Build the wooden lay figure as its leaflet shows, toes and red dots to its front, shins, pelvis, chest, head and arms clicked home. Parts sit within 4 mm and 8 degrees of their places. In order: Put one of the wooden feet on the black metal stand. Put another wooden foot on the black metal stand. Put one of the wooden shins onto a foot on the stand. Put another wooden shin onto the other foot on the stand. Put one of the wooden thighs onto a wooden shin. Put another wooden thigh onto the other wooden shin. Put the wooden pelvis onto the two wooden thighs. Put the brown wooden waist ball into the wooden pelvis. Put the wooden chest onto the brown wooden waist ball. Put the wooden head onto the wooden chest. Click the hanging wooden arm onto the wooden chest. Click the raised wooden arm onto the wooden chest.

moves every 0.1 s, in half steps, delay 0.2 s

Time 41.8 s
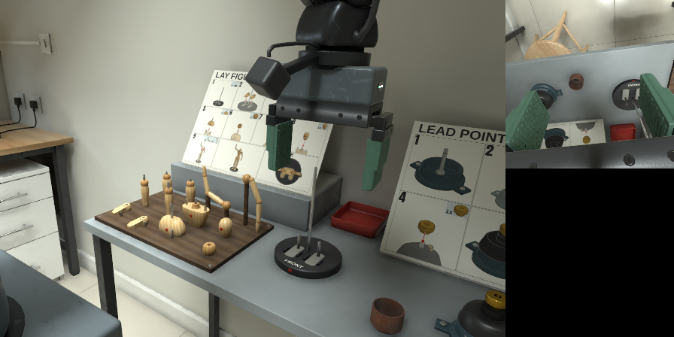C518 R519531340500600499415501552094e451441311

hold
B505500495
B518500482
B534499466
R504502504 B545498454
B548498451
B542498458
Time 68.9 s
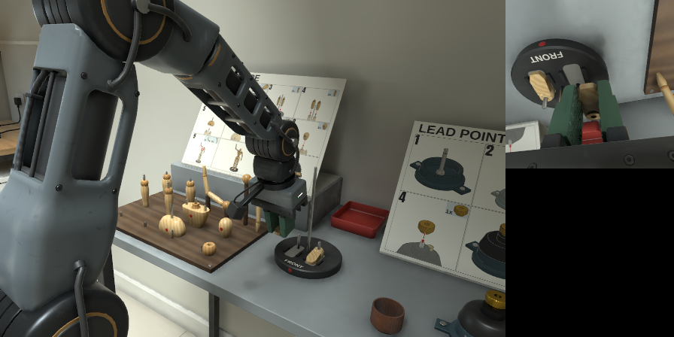C518 R518584406515597520420500560019e465492340

hold
hold
R507502508
R510504516
R508508512
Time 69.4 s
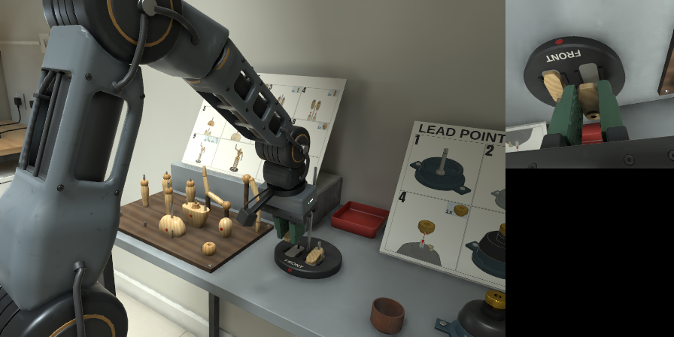C518 R520584405516597520420501560019e466492340

R503508505
R502508501
R502508501
hold
hold
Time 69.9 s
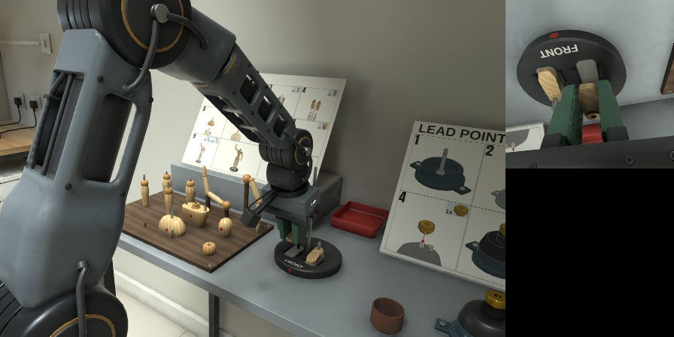C518 R522586407516597520420501560019e468493343

hold
R500502500
R500506500
R500510500
R500512500
R500512500
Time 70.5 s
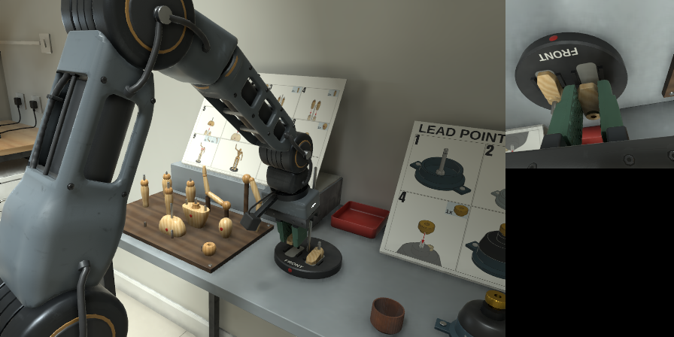C518 R522588407516597520420501560019e468494343

R500512500
R500512500
R498514499
R498512499
R500512500
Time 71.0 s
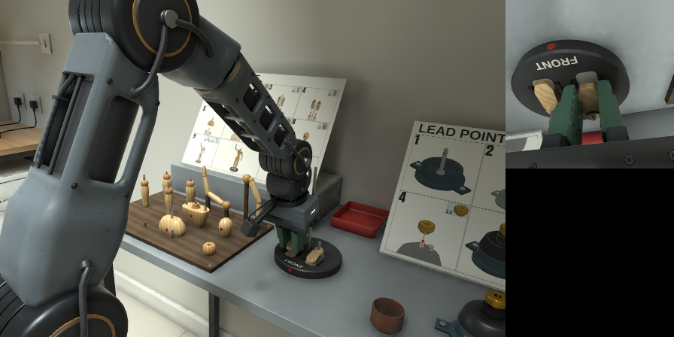C518 R522591407516597520420501560019e469494344

R500512500
R500510500
R500506500
hold
R500500500
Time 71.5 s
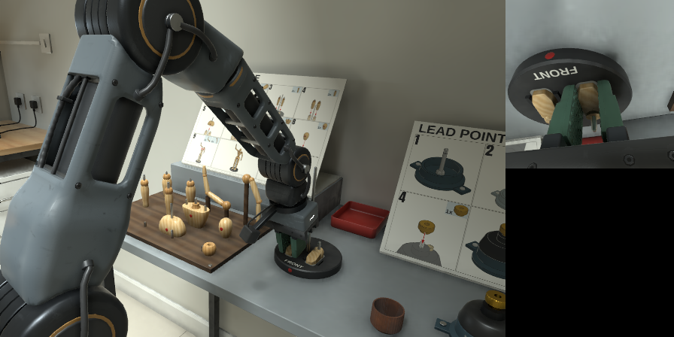C518 R522593407516597520420501560019e470495345

hold
hold
hold
hold
hold
R500500500500500500510
R500500500500500500508
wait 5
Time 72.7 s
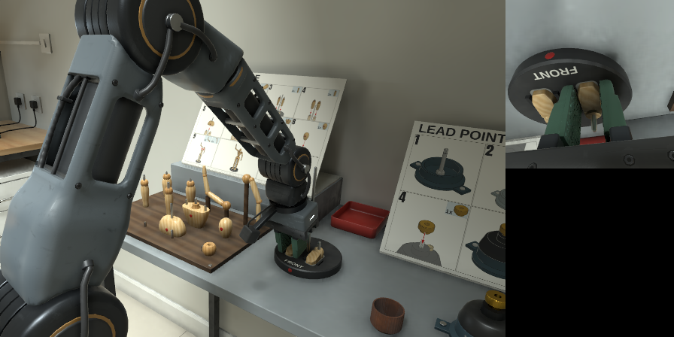C518 R522593407516597520420501560027e470495345

hold
R492488488
R479474475501500498508
R463464476
R450462488
R430460511500498500500
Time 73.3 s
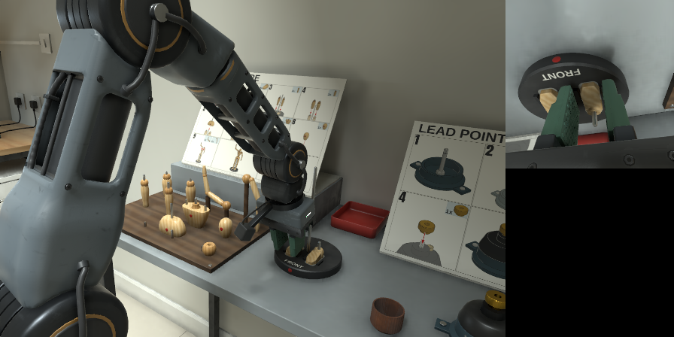C518 R519590404517596521420501560027e468493342

R411458528500496500500
R401462541501496498500
R400468545503496500500
R399472550502496501500
R399476552502496501500
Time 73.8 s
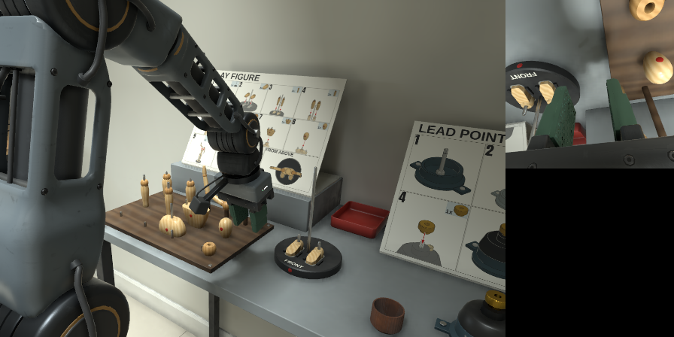C518 R495579411518596522419501558035e456489333

R401482554501496498500
R401486556503494500500
R401490559503494500500
R400494561503494500500
R400498561503494500500
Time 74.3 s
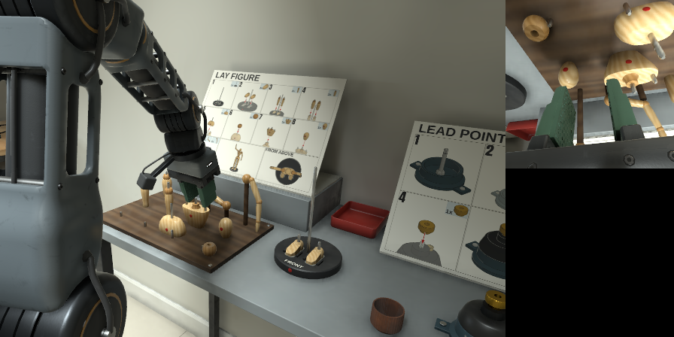C518 R472574424518595524417501555035e453490336

R402502562503492500500
R403506563504492498500
R403510566504492498500
R408512567504492501500
R415514568504494501500
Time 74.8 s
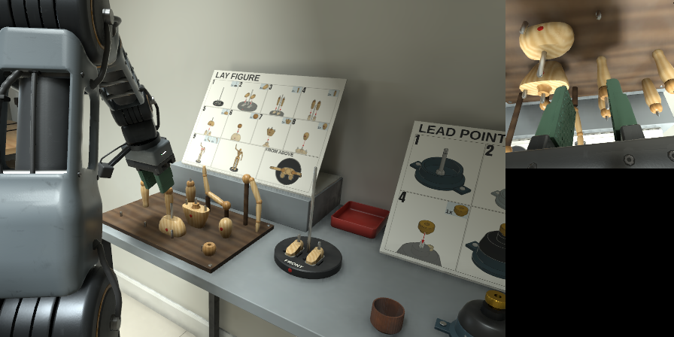C518 R443574442518594528413502550035e446494351

R434514557503496500500
R455514543
R478508524
hold
hold
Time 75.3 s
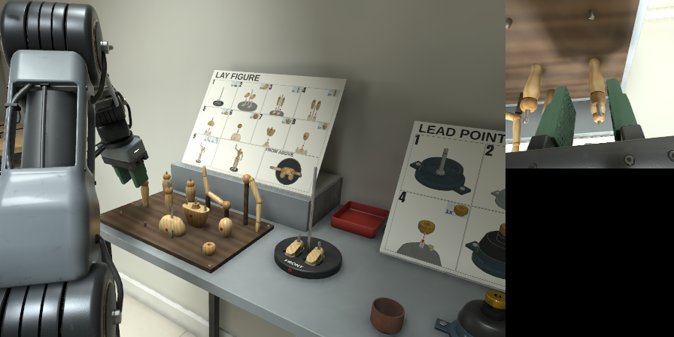C518 R428577455518594530412501547035e439501363

hold
R505504509500492500500
R509506517500484500500
R515512523500476500500
R515516523502472501500
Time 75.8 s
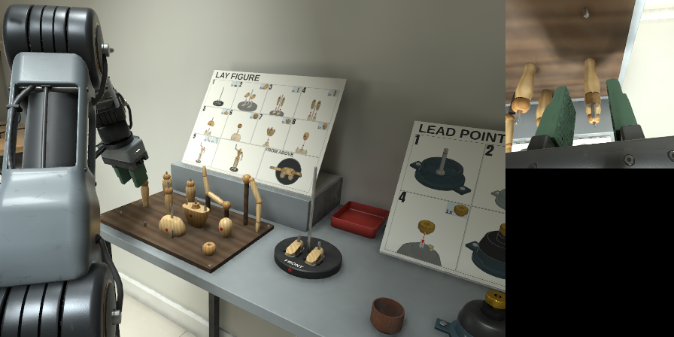C518 R429578457516594531409501542035e440502364

R513528516502478501500
R507538511500488500500
R503538505
R502530501
R501514498
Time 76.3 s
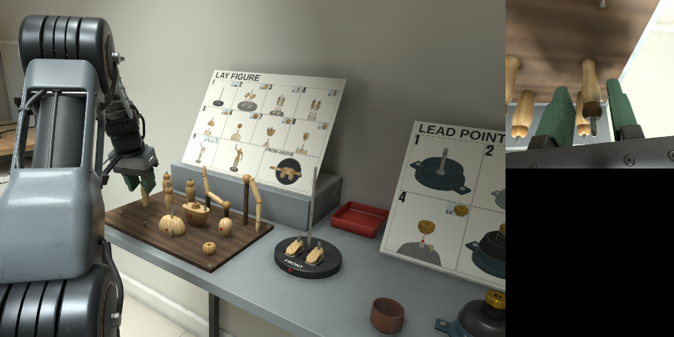C518 R432586461510594533404501527035e441505368

hold
hold
R498500499500500500465
hold
hold
hold
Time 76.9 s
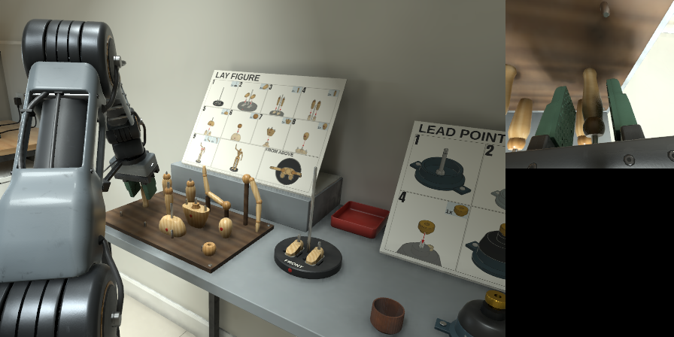C518 R432587461510594533404501527035e441505369

hold
hold
hold
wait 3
R500480500
R501458498
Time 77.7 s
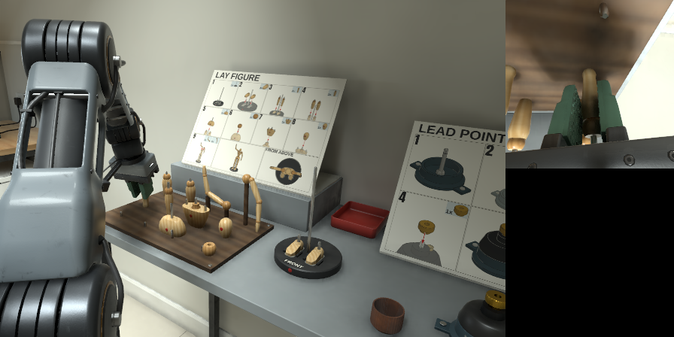C518 R432587460510594533404501527019e441505369

R508440491
R516436477
R533436452
R549442432
R565456422
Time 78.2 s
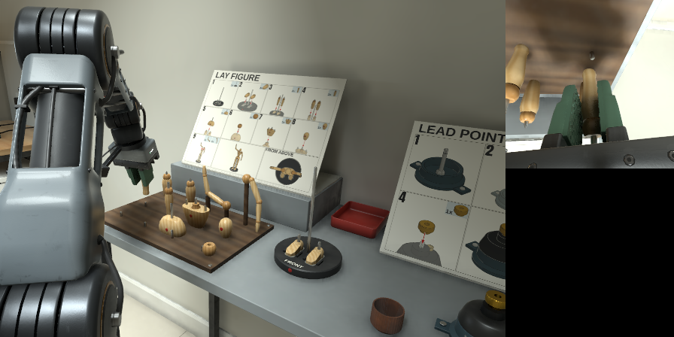C518 R434575457510594534404501527019e444499360

R572470419498498499500
R579482420498494499500
R584490421498492499500
R587500426497490500500
R589508430500488500500
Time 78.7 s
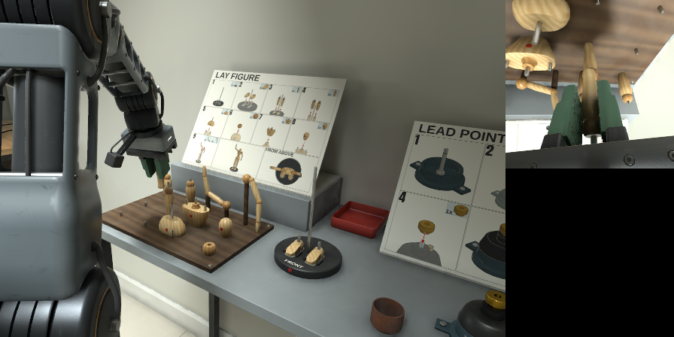C518 R452566436509594534403501524019e450490338

R592512433500486500500
R594514437498486499500
R597518442498486499500
R599520446498484499500
R600518449498484499500
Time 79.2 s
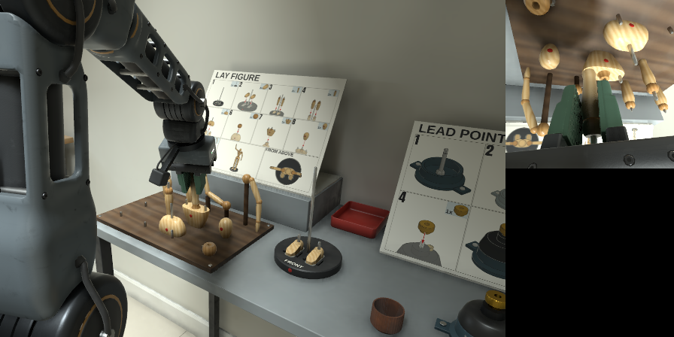C518 R475568418505594534401501513019e452489326

R602516453498484499500
R605514456500484500500
R608512461500484500500
R610506468498484499500
R611504474498486499500
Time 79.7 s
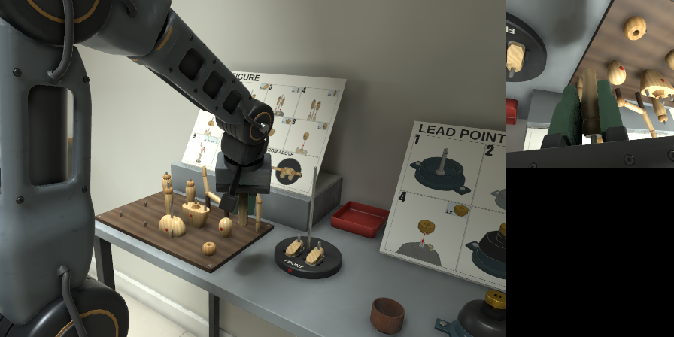C518 R502572405499594534400500497019e457489329

R612506485500488497500
R608510497501490498500
R584514511
R556516517500498500500
R527512514
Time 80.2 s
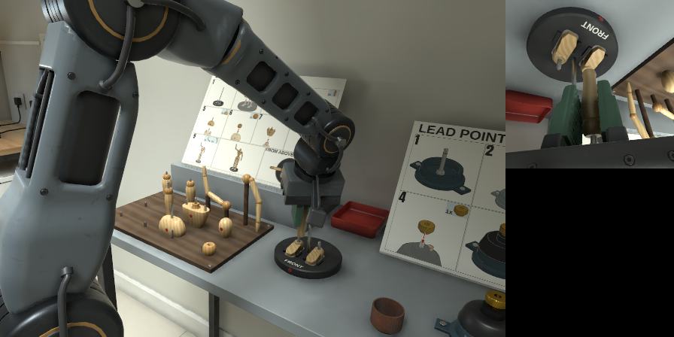C518 R530574401495594534401500486019e472493338

hold
hold
hold
R500502500
R500506500
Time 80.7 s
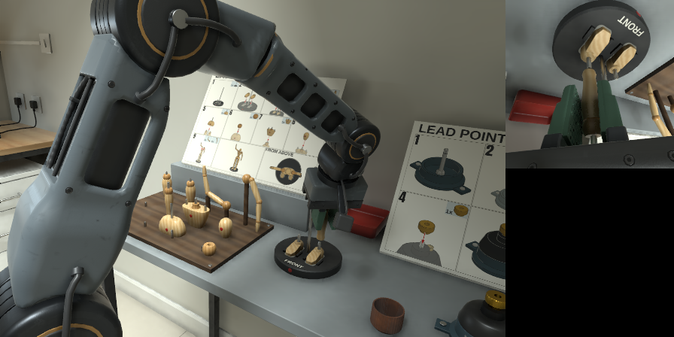C518 R535576403495594534401500486019e475495340

R500510500
R500512500
R498512499
R498512499498500499500
R500512500
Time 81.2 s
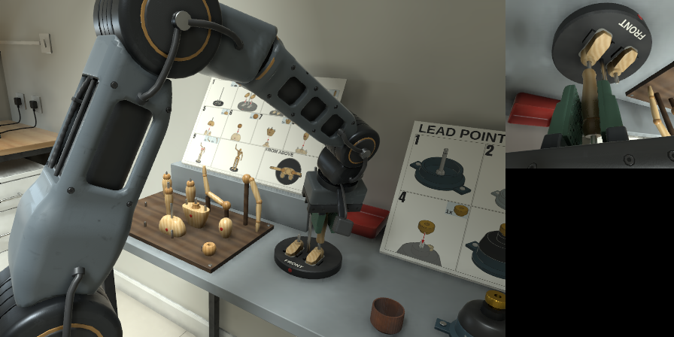C518 R535578403495594534401500486019e476495340

R500514500
R500514500
R500512500
R500512500
R500510500
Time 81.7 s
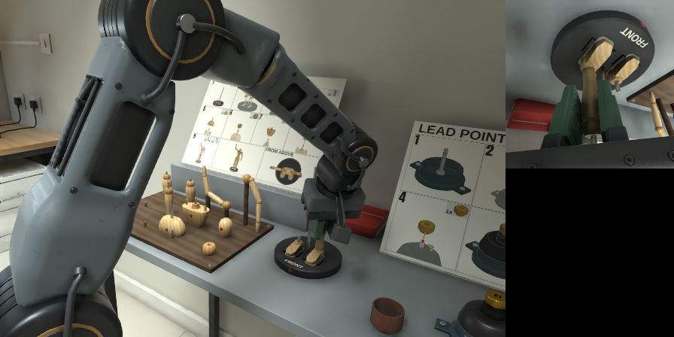C518 R534581403496594534401501485019e477496341

R500500500500500500500
hold
hold
hold
hold
hold
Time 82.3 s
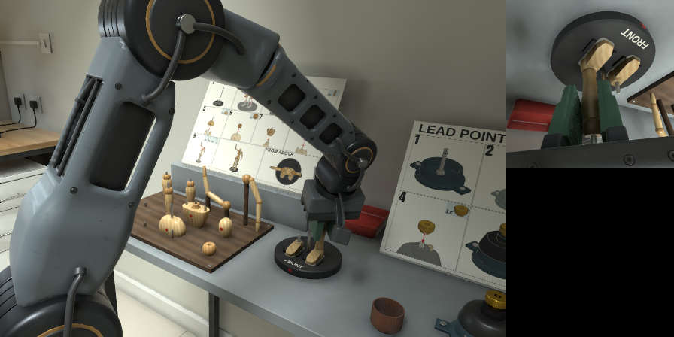C518 R534581403496594534401501485019e477496341

R502502501
R502506501
R500510500
R500514500
R500518500
R500522500
R502522501
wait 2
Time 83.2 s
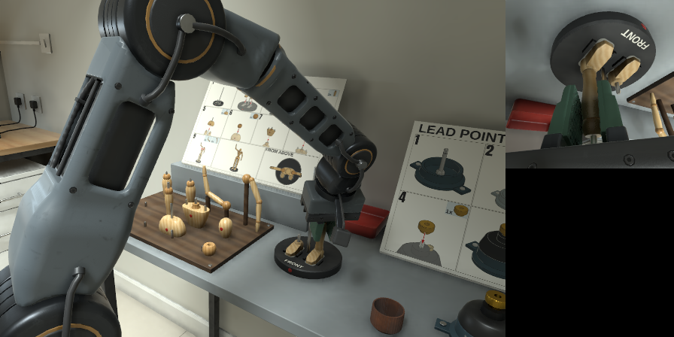C518 R534582403496594535401501485019e477496341

R501510498
R501498498
R501496498
hold
hold
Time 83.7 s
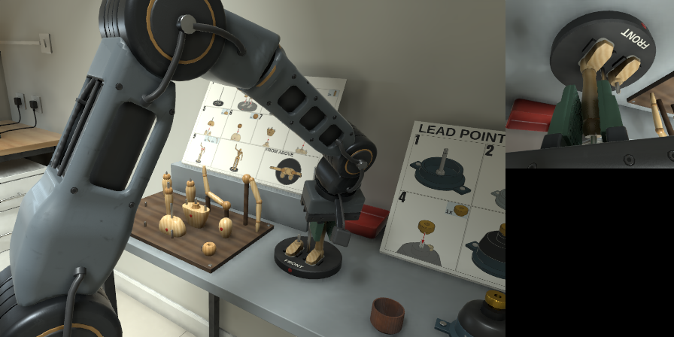C518 R534582403496594534401501485019e477496341

R500500500500500500500
hold
hold
hold
R500500500500500500510
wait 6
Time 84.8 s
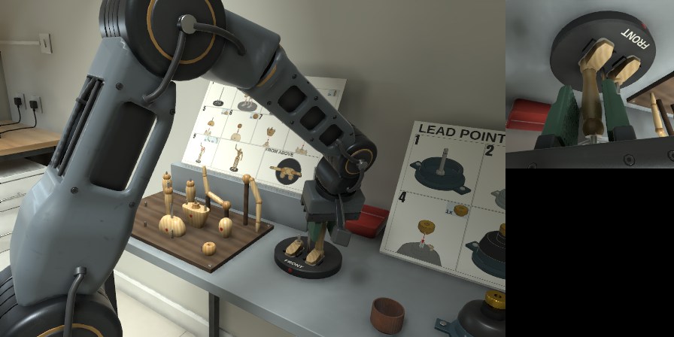C518 R534582403496594534401501485029e477496341

hold
R503486484497500500500
R503470467497502500506
R498460458
R484458462500504500500
R452458480500512500500
R419462499499520502500
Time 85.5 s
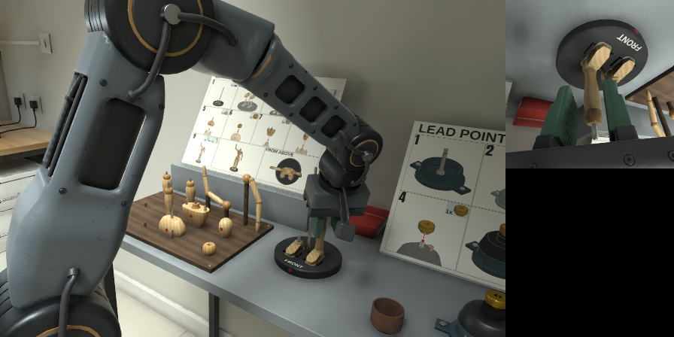C518 R534576397496594533401501486032e474494337

R402470516497522500500
R399480527500522500500
R398490534500522500500
R399494540500524500500
R403498545500524500500
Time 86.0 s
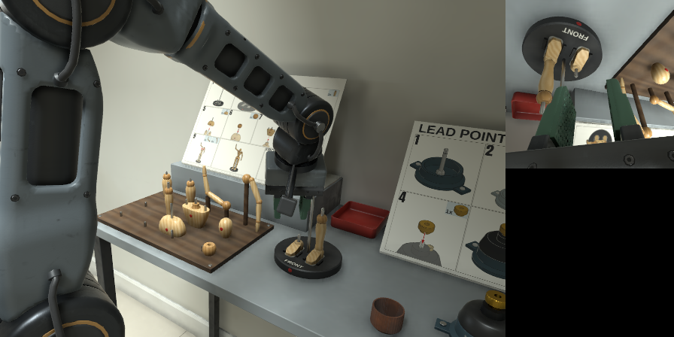C518 R515568398502594533400501502035e457489327

R403502548502524501500
R403506551502524501500
R403506553502524501500
R405508557499524502500
R408510560499526502500
